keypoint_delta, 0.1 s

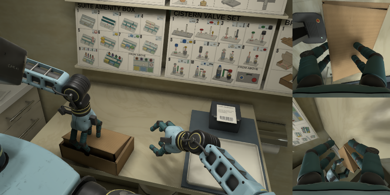R 52 577 639, -51 51 69, -2 80 -61, 31, tips 19 -23 131, 19 24 131, -19 36 131, -19 -24 131. L -189 597 635, 4 100 7, 37 -8 93, 53, tips 19 36 131, 19 -33 131, -19 -33 132, -19 36 131. Base. Camera 690, 1 55 84, 100 -2 0

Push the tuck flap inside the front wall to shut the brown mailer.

R545513497536483524529481538t500501500i500499500m500488500r500501500 L502513501496506491492496482t499500500i500496499m500495499r500501500 B500500500
